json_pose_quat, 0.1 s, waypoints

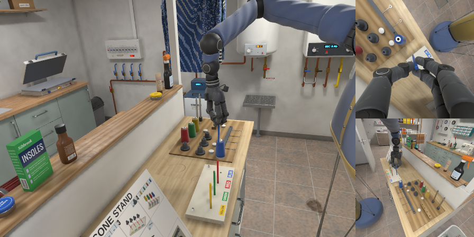R 602 -262 1116, -10 -1 -100, -76 65 7, 0, tips 0 -11 176, 15 9 178, -15 3 176. Base. Camera 376 784 1600, 35 -85 -39, -94 -35 -7
{"arm": {"position": [0.602, -0.262, 1.116], "rotation": [0.048, 0.420, -0.906, -0.015], "gripper": 0.000, "thumb": [0.000, -0.011, 0.176], "index": [0.015, 0.009, 0.178], "middle": [-0.015, 0.003, 0.176]}, "base": [0.000, 0.000, 0.000]}

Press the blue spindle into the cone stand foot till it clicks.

{"arm": {"position": [0.589, -0.211, 1.097], "rotation": [0.048, 0.420, -0.906, -0.024], "thumb": [0.000, -0.006, 0.174], "index": [0.015, 0.002, 0.175]}}
